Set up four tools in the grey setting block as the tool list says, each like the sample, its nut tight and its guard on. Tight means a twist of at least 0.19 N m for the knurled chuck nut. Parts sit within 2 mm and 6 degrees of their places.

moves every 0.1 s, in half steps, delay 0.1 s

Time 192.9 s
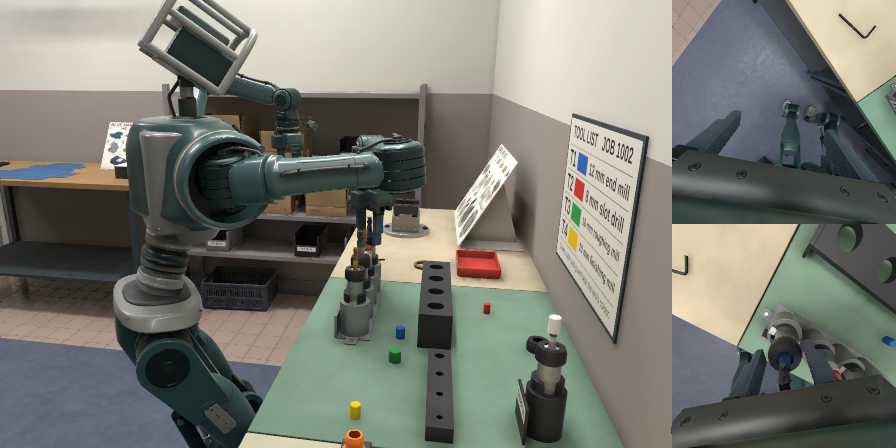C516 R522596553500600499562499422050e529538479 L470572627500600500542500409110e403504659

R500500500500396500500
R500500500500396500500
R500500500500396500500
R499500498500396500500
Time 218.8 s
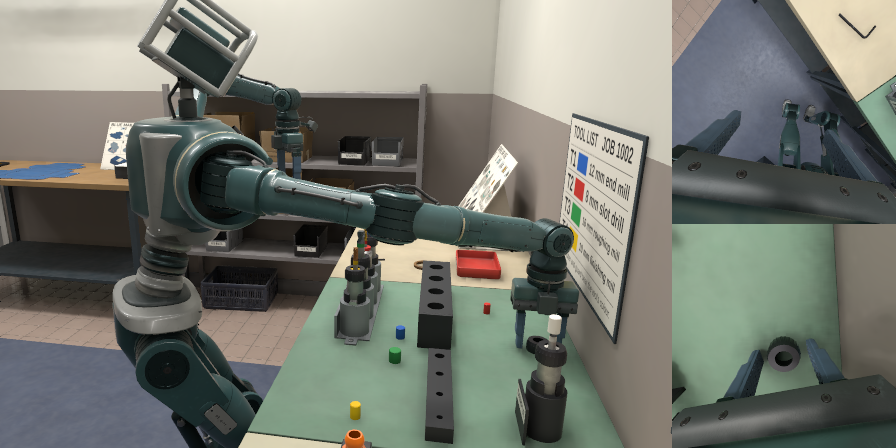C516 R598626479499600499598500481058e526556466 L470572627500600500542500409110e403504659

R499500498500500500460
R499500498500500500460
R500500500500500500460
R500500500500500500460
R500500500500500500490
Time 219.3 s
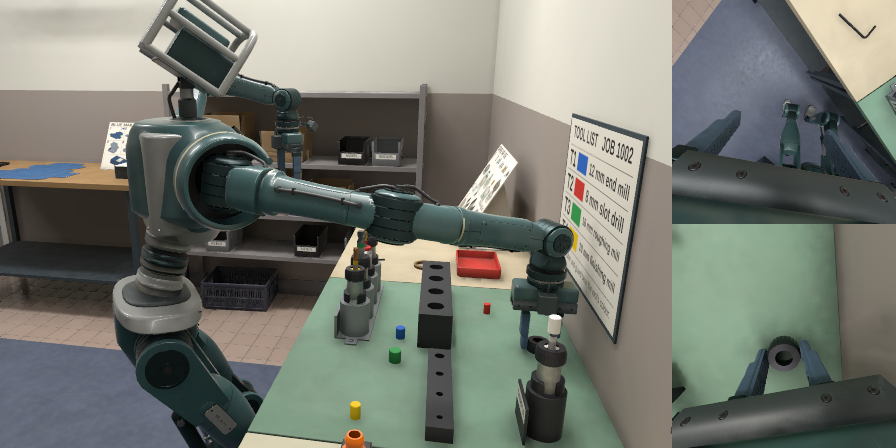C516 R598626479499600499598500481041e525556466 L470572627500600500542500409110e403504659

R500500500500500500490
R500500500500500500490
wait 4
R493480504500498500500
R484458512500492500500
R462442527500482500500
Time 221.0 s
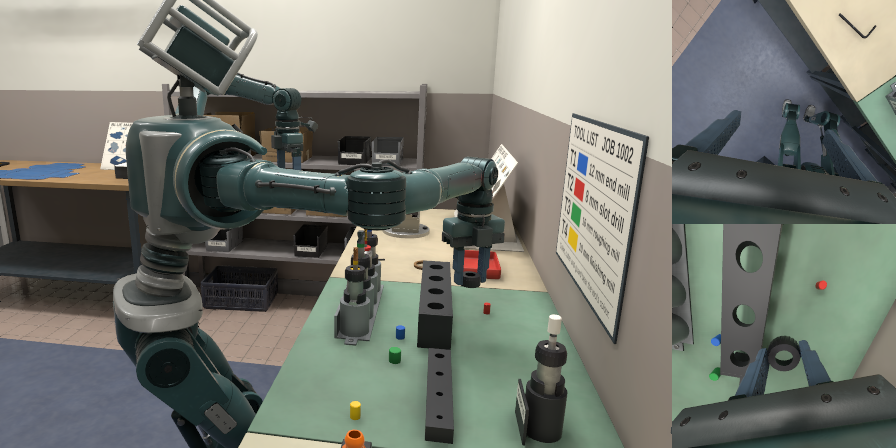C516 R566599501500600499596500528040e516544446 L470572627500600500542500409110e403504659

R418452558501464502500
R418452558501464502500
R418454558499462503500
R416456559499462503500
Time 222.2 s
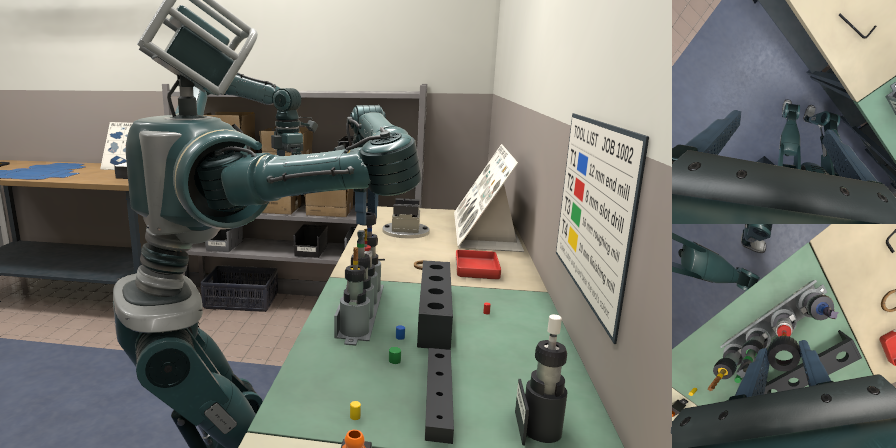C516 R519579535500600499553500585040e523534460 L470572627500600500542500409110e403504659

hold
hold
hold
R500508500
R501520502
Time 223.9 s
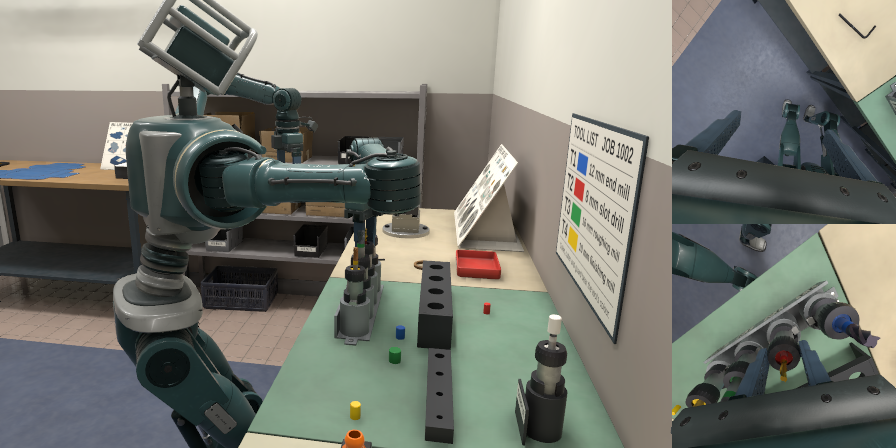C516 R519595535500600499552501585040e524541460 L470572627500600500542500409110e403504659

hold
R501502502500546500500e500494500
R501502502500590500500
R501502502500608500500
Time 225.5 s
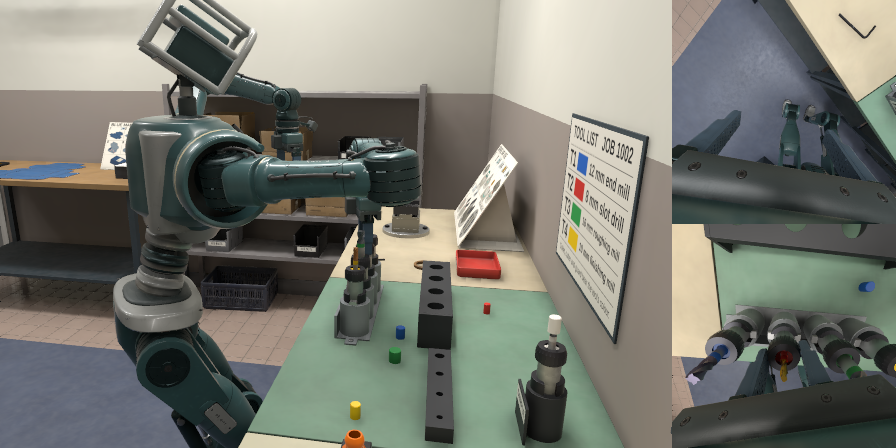C516 R519596535500600499502499400040e524538461 L470572627500600500542500409110e403504659

R501502502500610500500
R501502502500610500500
R501502502500602500500
R501502502500564500500
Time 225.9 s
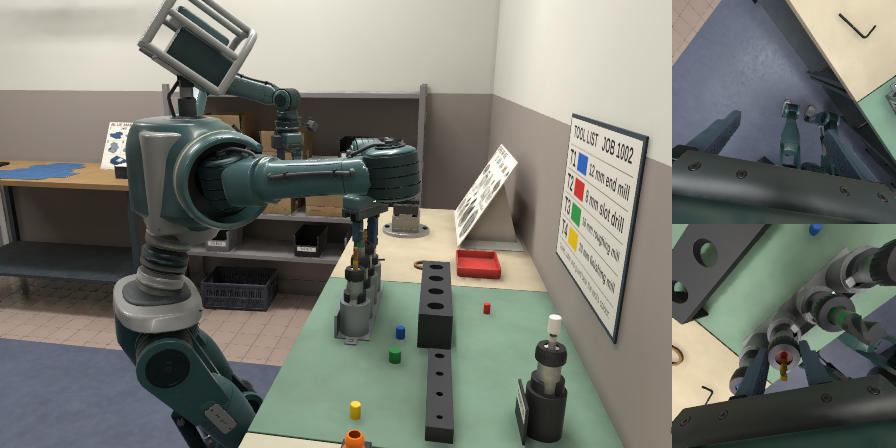C516 R519596535500600499428499430040e524537461 L470572627500600500542500409110e403504659

R501502502500524500500
hold
hold
R500500500
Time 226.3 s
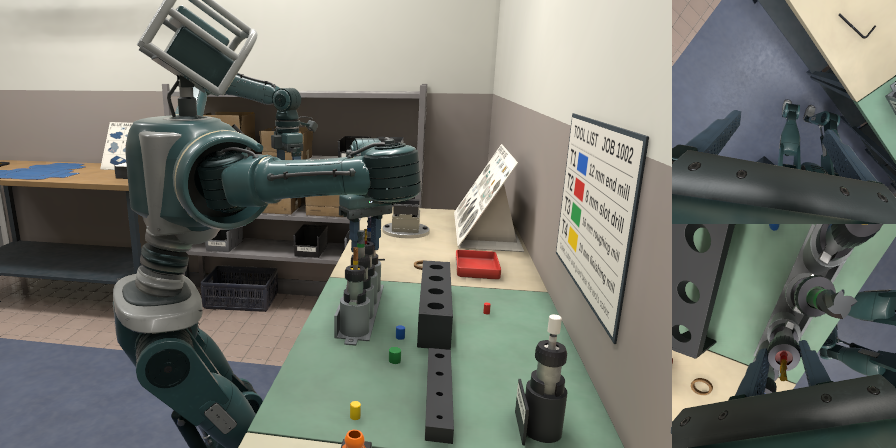C516 R519596535500600499411499454040e524537461 L470572627500600500542500409110e403504659

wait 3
R500500500500500500515
R500500500500500500510
hold
hold
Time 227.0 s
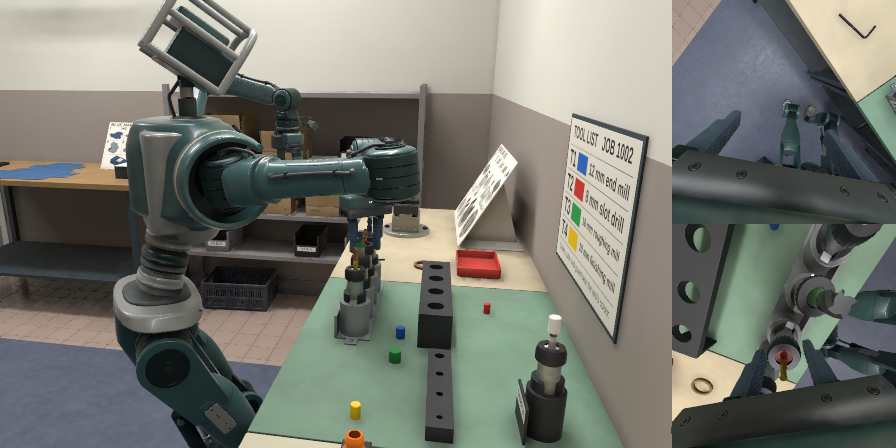C516 R519596535500600499411500454051e524537461 L470572627500600500542500409110e403504659

R500500500500496500500
R501502502500464500500
R501502502500424500500
R500500500500402500500
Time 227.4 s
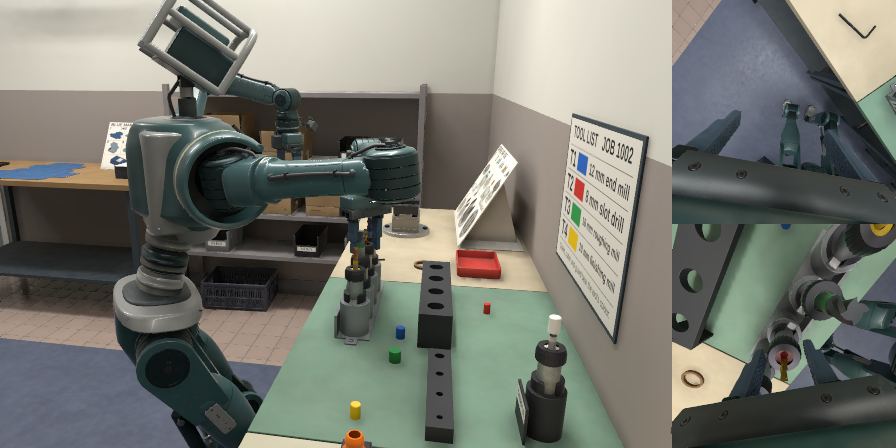C516 R519596535500600499422499438050e524538461 L470572627500600500542500409110e403504659

R500500500500396500500
R500502500500394500500e500502500
R500500500500394500500
R500498500500396500500
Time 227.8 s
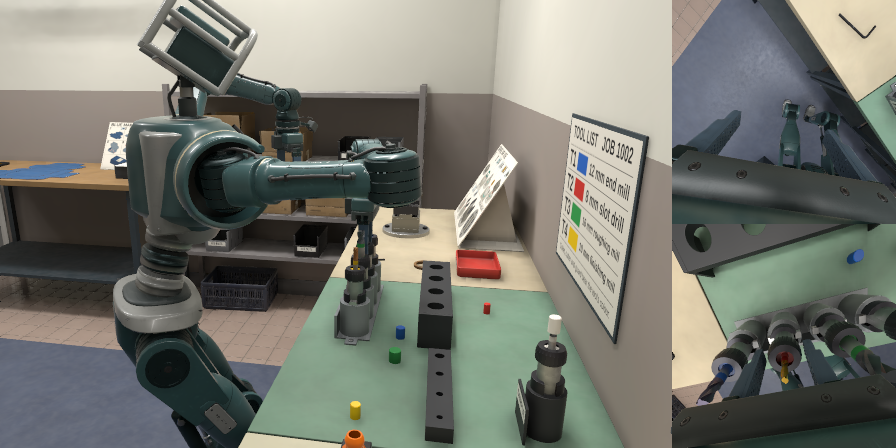C516 R519596535500600499488499401050e524539461 L470572627500600500542500409110e403504659

R500500500500396500500e500502500
R500502500500396500500
R500500500500396500500
R500500500500394500500
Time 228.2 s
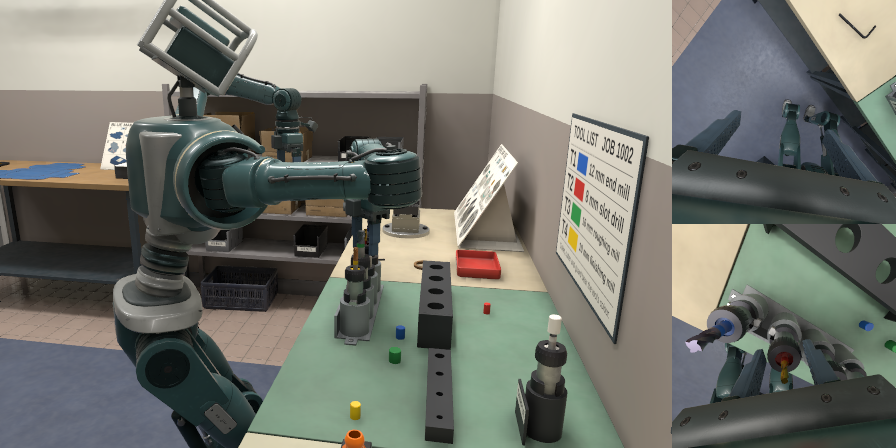C516 R519596535500600499562499421050e524539461 L470572627500600500542500409110e403504659

R500500500500394500500e500500500
R500500500500396500500
R500500500500396500500
R500500500500396500500
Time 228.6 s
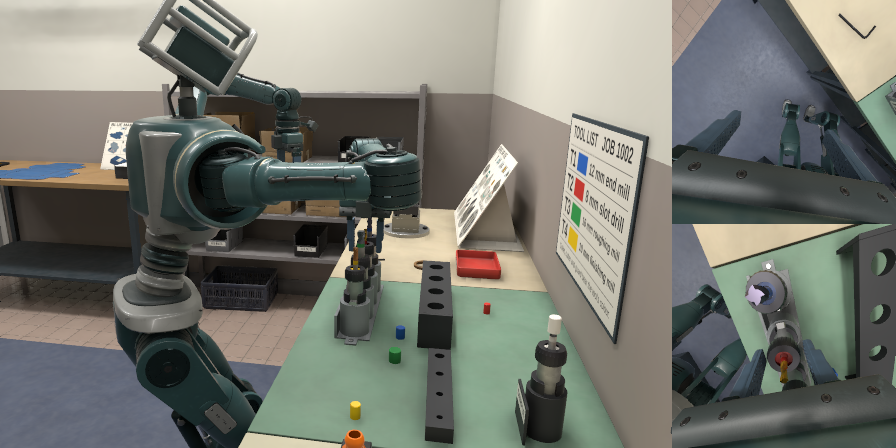C516 R519596535500600499599500489050e524540461 L470572627500600500542500409110e403504659

R500500500500396500500e500500496
R500500500500394500500
R500500500500394500500
R500500500500396500500
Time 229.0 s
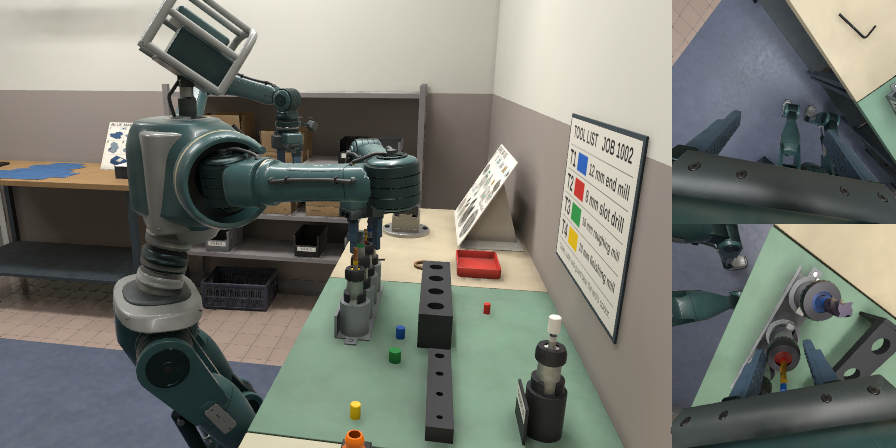C516 R519596535500600499578500563050e524541461 L470572627500600500542500409110e403504659

R500500500500396500500e500502500
R500500500500396500500
R500500500500396500500
R500500500500394500500e500500500
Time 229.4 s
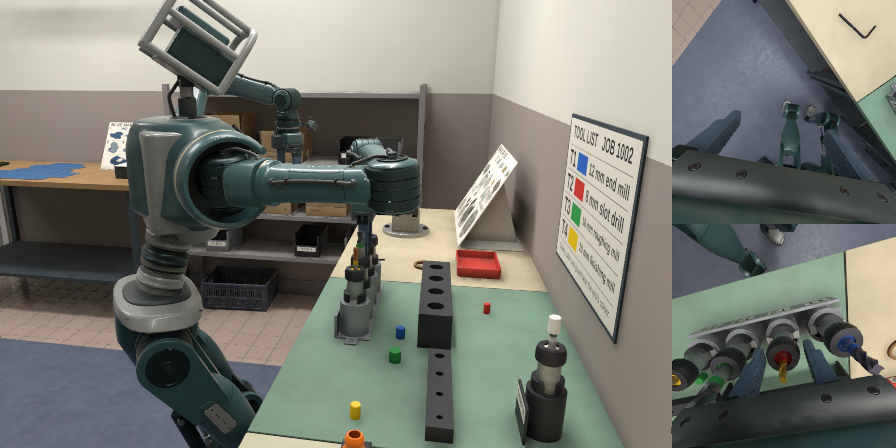C516 R519596535500600500511500599050e524542460 L470572627500600500542500409110e403504659

R500500500500394500500
R500500500500396500500
R500500500500396500500
R500500500500396500500e500500500
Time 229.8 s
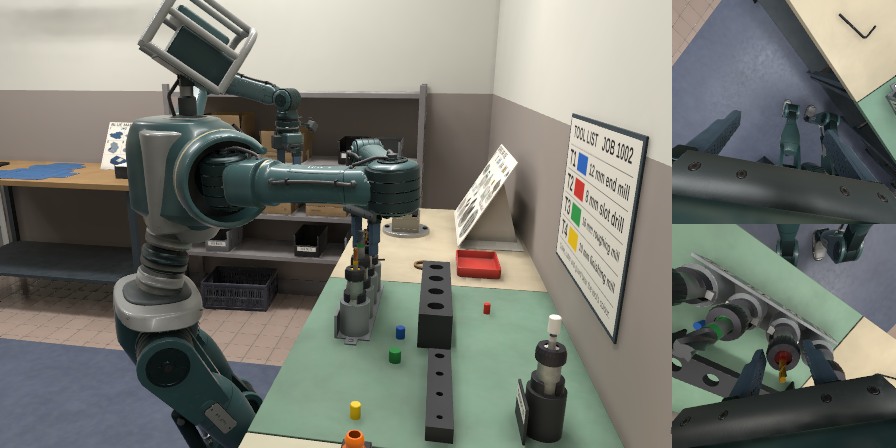C516 R519596535500600500437500578050e524543460 L470572627500600500542500409110e403504659

R500500500499398498500
R500500500499430498500
R500500500500472500500
hold
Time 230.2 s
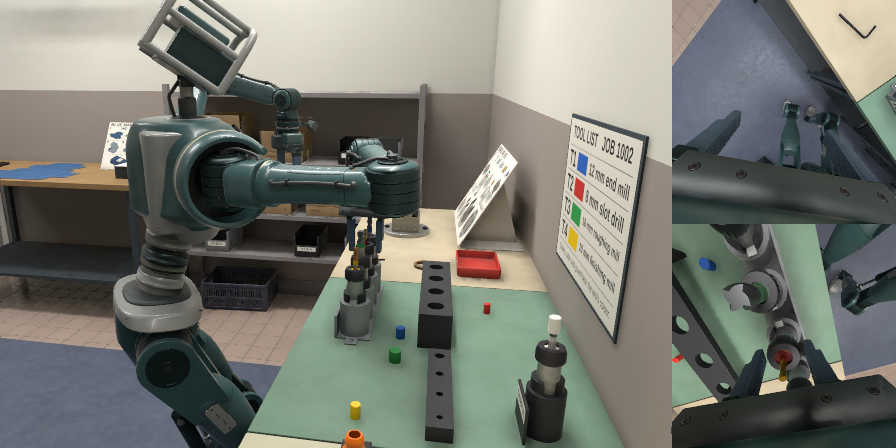C516 R519596535500600499404500528050e524543461 L470572627500600500542500409110e403504659

R500500500500500500460
R500500500500500500460
R500500500500500500460
R500500500500500500490
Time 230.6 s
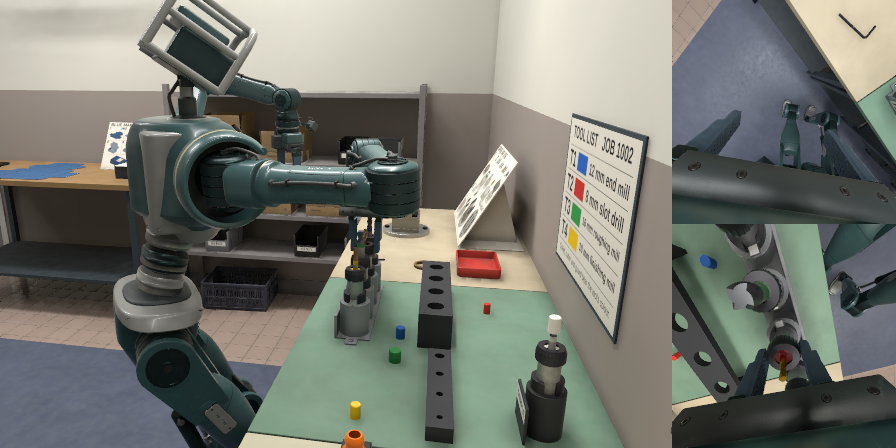C516 R519596535500600500404500528041e524543461 L470572627500600500542500409110e403504659

R500500500500504500490
R500500500500538500490
R500500500500580500500
R500500500500604500500e500494500
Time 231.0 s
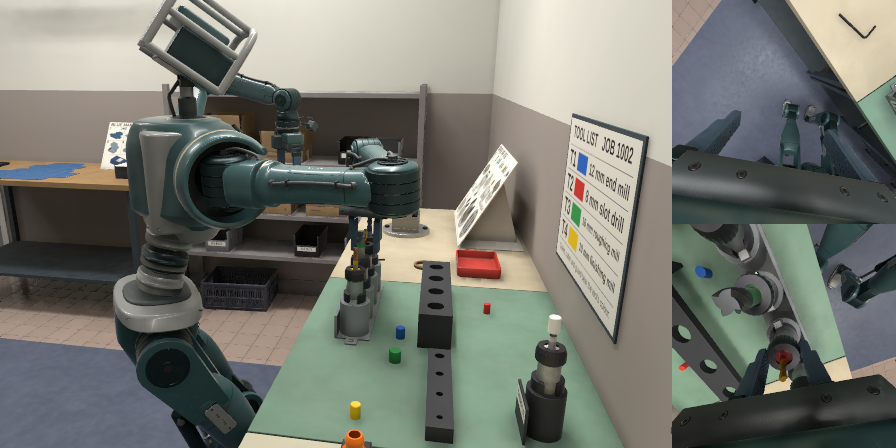C516 R519596535500600499411500546041e524543461 L470572627500600500542500409110e403504659

R500500500500608500500
R500500500500608500500
R500500500500610500500e499494503
R498500501501610502500
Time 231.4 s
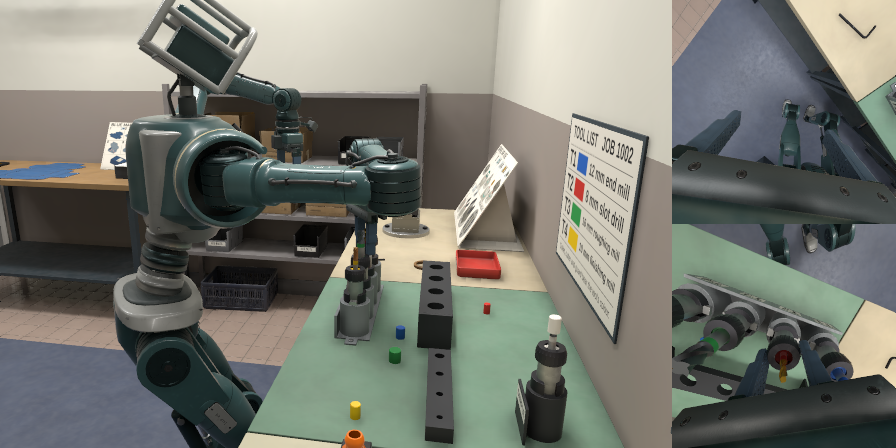C516 R519596535500600499472501596041e524542461 L470572627500600500542500409110e403503659

R498500501501610502500
R498500501500610500500
R499500503500610500500e501496502
R499500503501608502500
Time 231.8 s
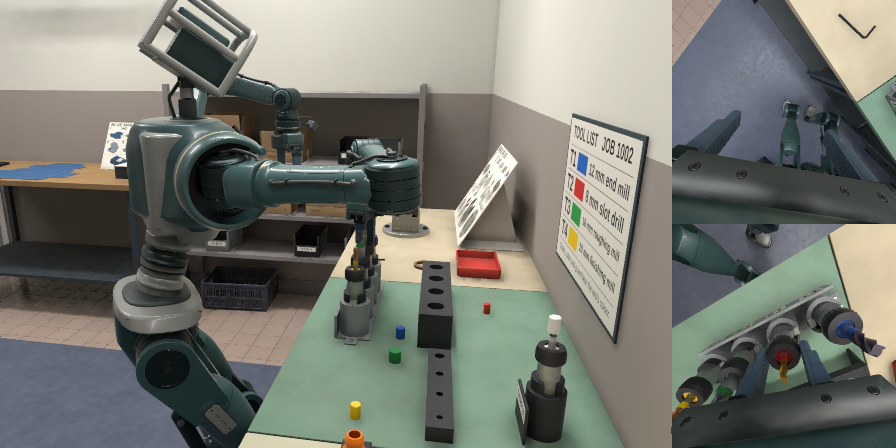C516 R519596535500600499552501586041e524542461 L470572627500600500542500409110e403504659

R499502503502608499500
R499502503502610499500e499494498
R499502503503610501500
R499502503500610500500
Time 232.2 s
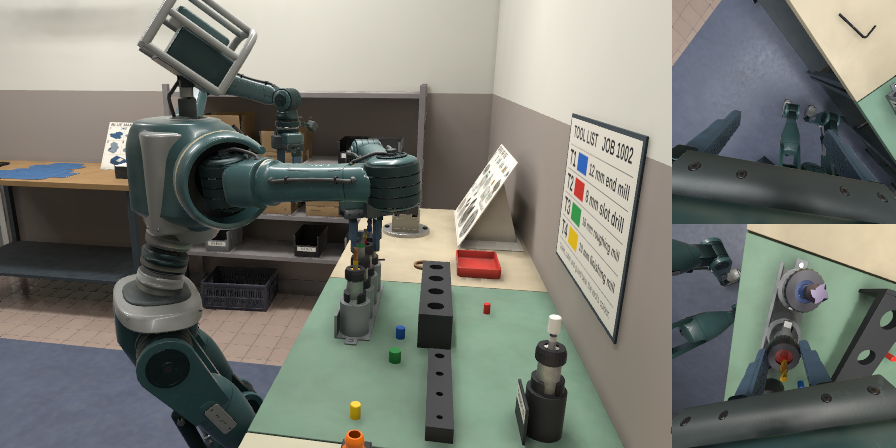C516 R519596535500600499598500521041e524541461 L470572627500600500542500409110e403504659

R500500504500610500500
R502502503502610499500e499492498
R502502503502610499500
R502502503502610499500
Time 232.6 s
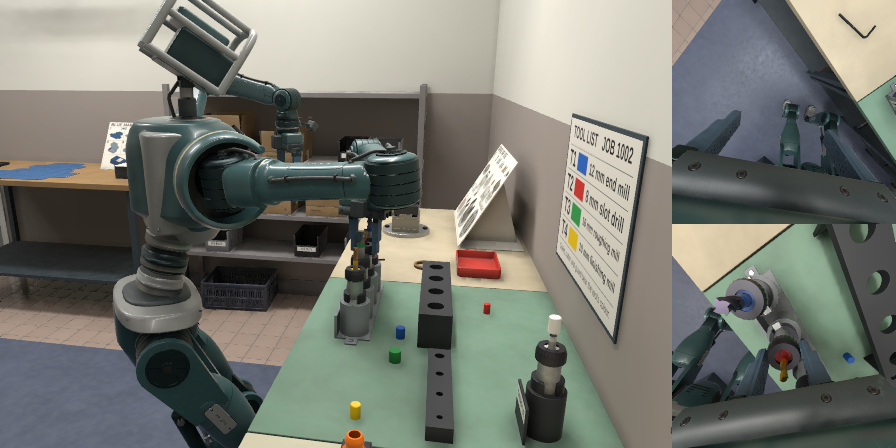C516 R518596535500600499582499442041e524540461 L470572627500600500542500409110e403504659

R502502503500608500500
R502502503502608499500
R501502502502610499500
R503502501500610500500e499492498
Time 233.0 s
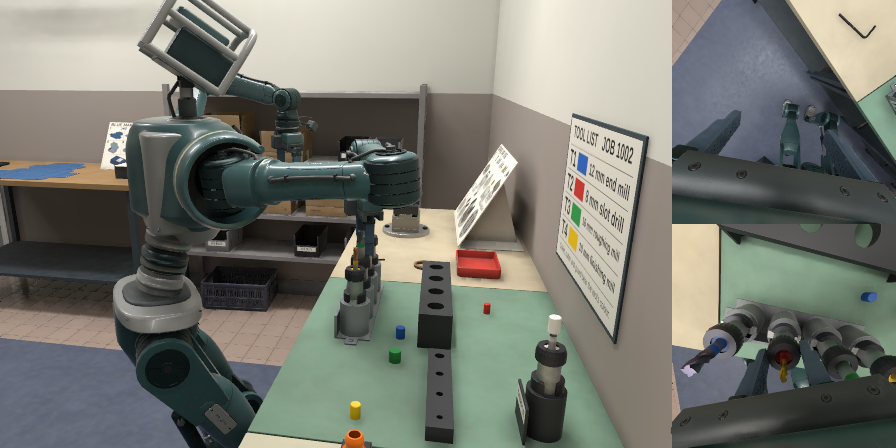C516 R518596535500600499514499401041e524539461 L470572627500600500542500409110e403504659

R503500501500610500500
R503502501500610500500
R503502501500606500500
R503500501500572500500
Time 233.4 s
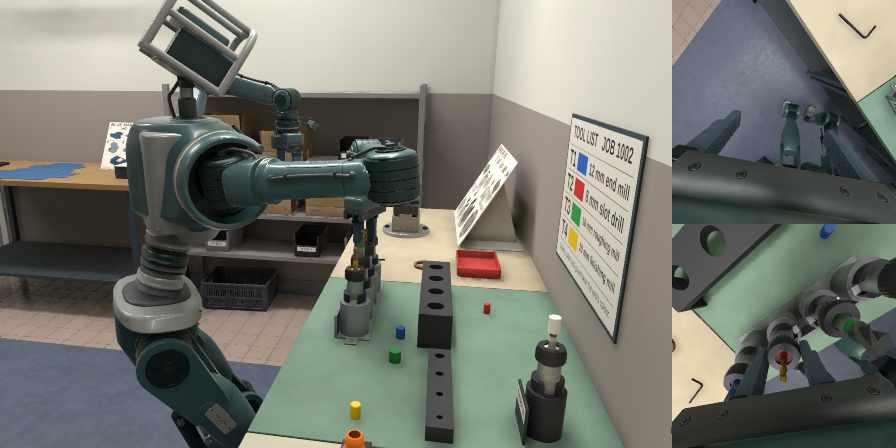C516 R518596535500600499437499422041e524538461 L470572627500600500542500409110e403504659

R502500499500530500500
hold
hold
R502500499500500500514
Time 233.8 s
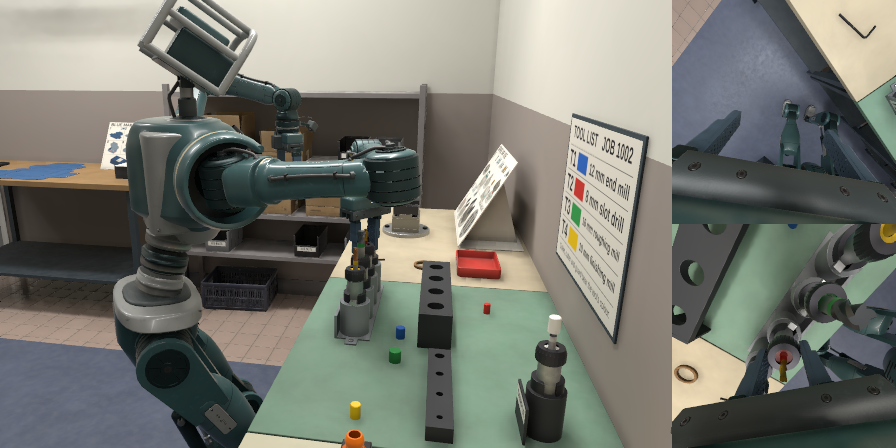C516 R519596535500600499421499439041e524539461 L470572627500600500542500409110e403504659

R500500500500500500509
R500500500
hold
R500500500500496500500
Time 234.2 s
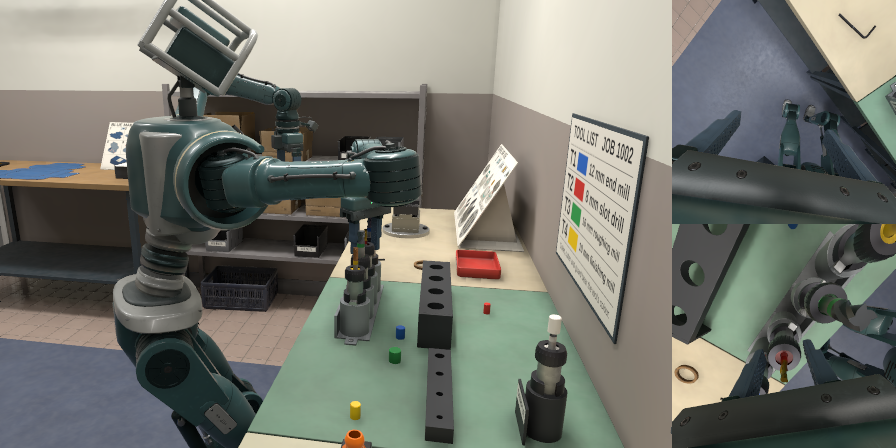C516 R519596535500600499421499439050e524539460 L470572627500600500542500409110e403504659

R500502500500464500500
R500502500500420500500e500498500
R500500500500396500500
R500498500500392500500
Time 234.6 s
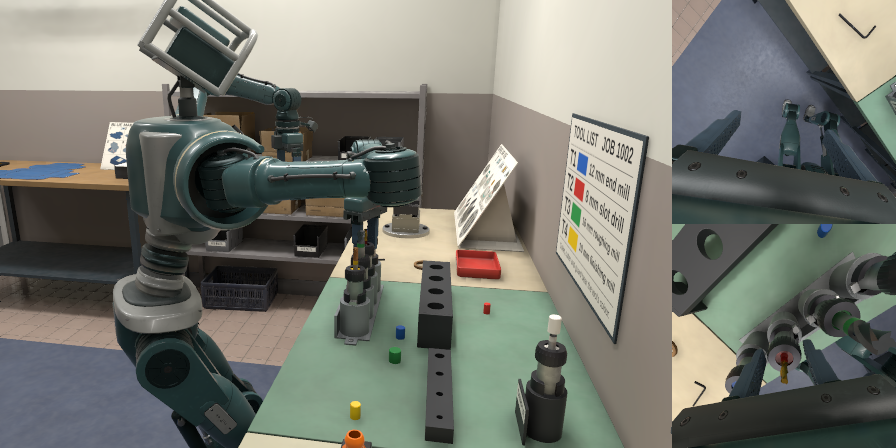C516 R519596535500600499451499413050e524539461 L470572627500600500542500409110e403504659

R500500500500392500500
R500500500502390499500e499500498
R500500500502390499500
R500500500500390500500
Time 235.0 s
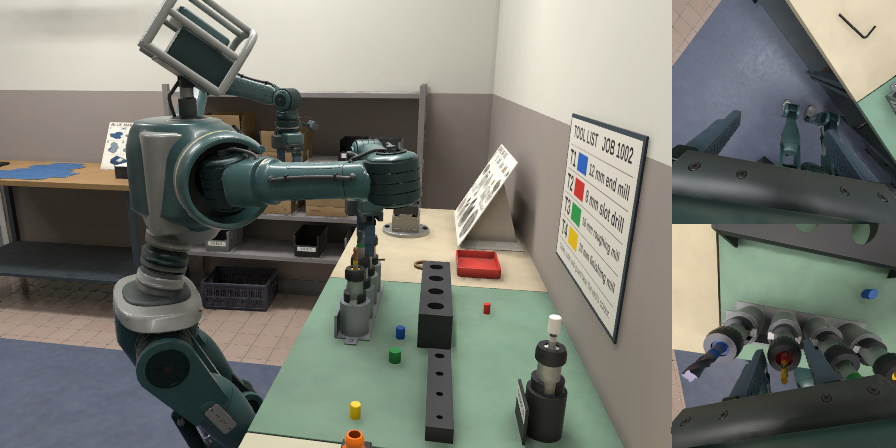C516 R519596535500600499530499405050e524539460 L470572627500600500542500409110e403504659

R500500500500392500500
R500500500500392500500
R500500500500390500500e500498500
R500500500500390500500
